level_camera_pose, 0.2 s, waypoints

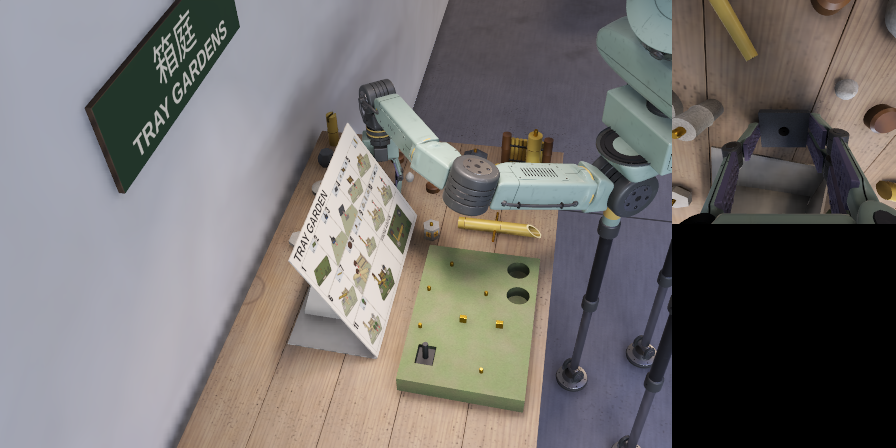R 0 1214 1374, -1 99 -15, 100 0 -2, 59. Base. Camera 2091, -7 69 72, 100 10 0
R500803594499599485600500498059 B500500500

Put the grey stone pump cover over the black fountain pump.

R500798593500599485600500498050
